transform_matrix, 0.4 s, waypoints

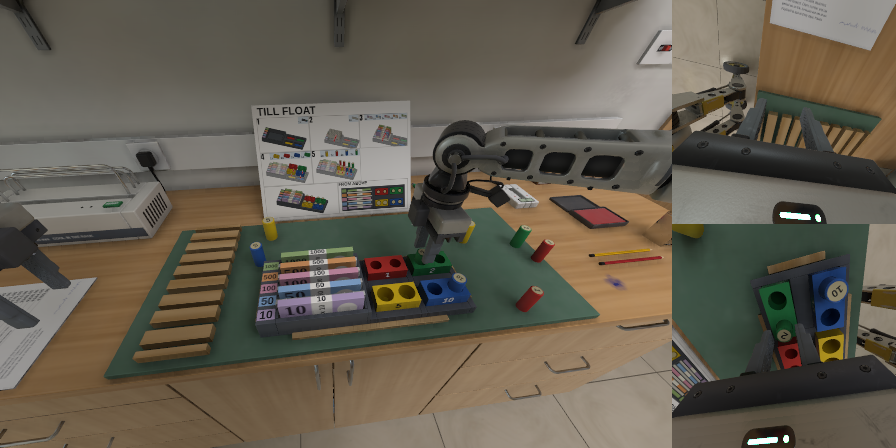R 429 -228 87, 1 0 -100, -100 1 -1, 31. L 358 360 146, 0 0 -100, 100 -1 0, 48. Base. Camera 124 -11 435, 76 -10 -65, -13 -99 0
right matrix: -0.013 -1.000 0.007 0.429 -1.000 0.013 -0.004 -0.228 0.004 -0.007 -1.000 0.087; gripper: 0.031
left matrix: 0.008 1.000 0.001 0.358 1.000 -0.008 -0.002 0.360 -0.002 0.001 -1.000 0.146; gripper: 0.048
base: 0.000 0.000 0.000

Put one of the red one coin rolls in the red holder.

right matrix: -0.013 -1.000 0.008 0.396 -1.000 0.013 -0.003 -0.281 0.003 -0.008 -1.000 0.121; gripper: 0.039
